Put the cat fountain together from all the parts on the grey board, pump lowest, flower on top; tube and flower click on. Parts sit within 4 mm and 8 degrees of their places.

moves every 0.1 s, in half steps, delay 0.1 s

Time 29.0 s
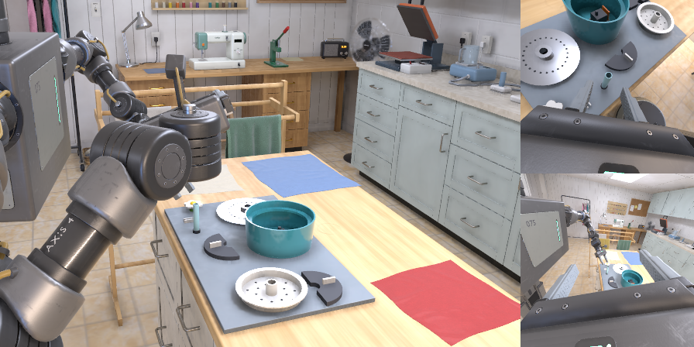C521 R468554453482507598591464520110e437586350 L450649592560572465449500414050e370564653

hold
hold
L510512494
L519522487
L526530483
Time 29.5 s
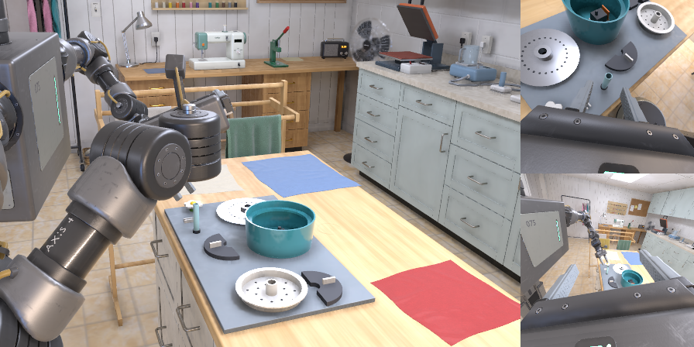C521 R468554453482507598591464520110e437586350 L451651591560572465449500414050e371564653

L530534483
L527534484
L525530485500500500480
L519524489
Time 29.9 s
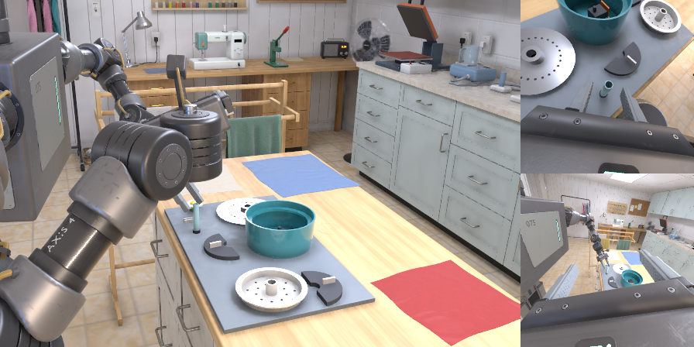C521 R468554453482507598591465520110e437586350 L457657588560572465449500414050e382569652

L516518490
L509510495
hold
hold
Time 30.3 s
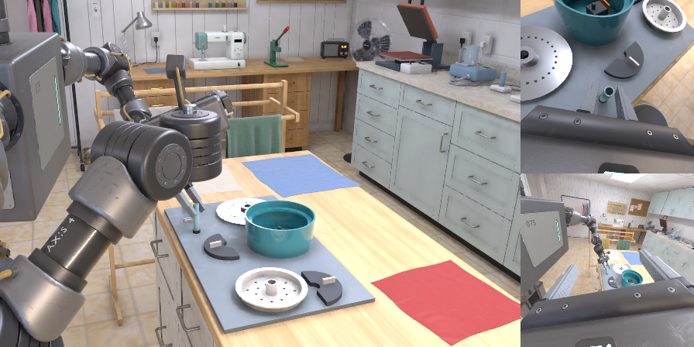C521 R468554453482507598591465520110e437586350 L460660586560572465449500414030e388571651

L498500499500500500477
hold
hold
hold
hold
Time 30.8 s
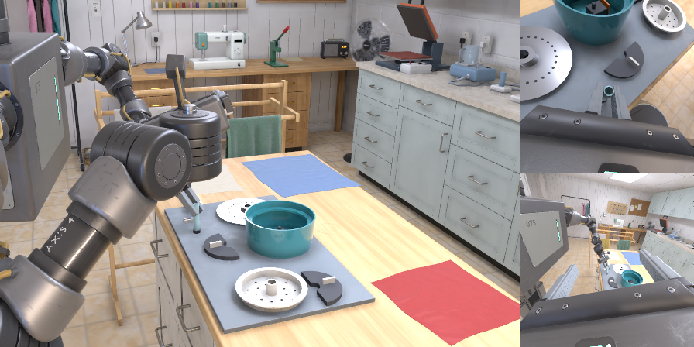C521 R468554453482507598591464520110e437586350 L460661586560572465449500414015e388572651

hold
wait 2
L500484500
L500464500
L502438501
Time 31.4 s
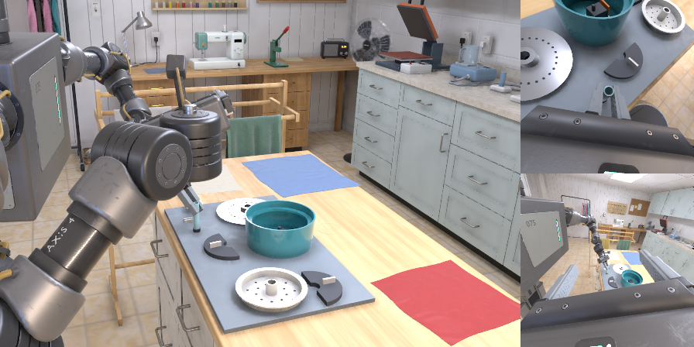C521 R468554453482507598591465520110e437586350 L460658586560572465449500414015e387571651

L505420498500498500500
L522412495500492500500
L542416491500486500500e522470500
L569436486499478502500
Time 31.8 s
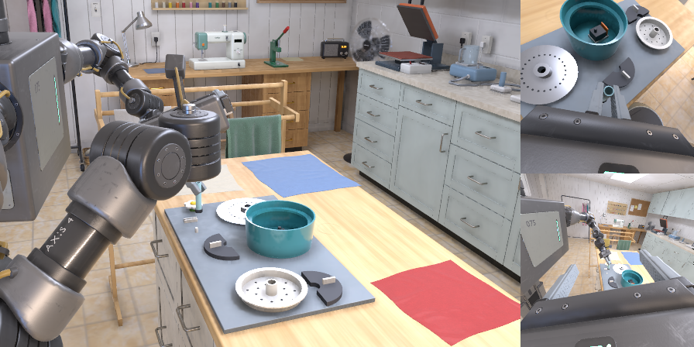C521 R468554453482507598591464520110e437586350 L462642586561572467452500412015e382565653

L593458482500472500500
L605480479500468500500
L606490478500466500500
L604494477500466500500e637482446
